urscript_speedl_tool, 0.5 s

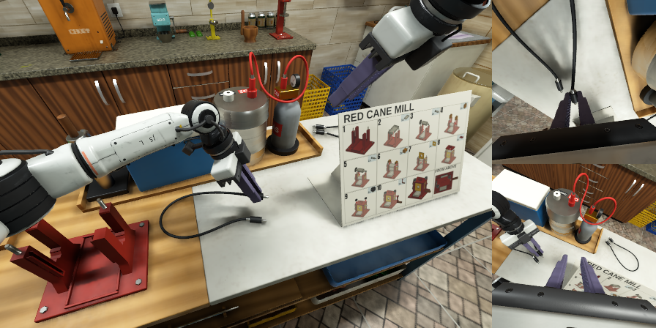R 191 193 392, -21 86 46, 84 -8 54, 33. L 26 456 355, 45 89 -5, 10 0 99, 17. Base. Head -5 44. Camera 526, 0 70 72, 100 0 0

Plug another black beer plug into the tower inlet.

speedl(in_tool([-0.003, -0.008, 0.005, -0.01, -0.02, -0.05]), a=5) # right
rq_move(190) # right
speedl(in_tool([0.007, -0.001, -0.013, -0.01, 0.00, 0.01]), a=5) # left
rq_move(255) # left
set_base([0.000, 0.000, 0.000])
set_head([0.00, 0.00])
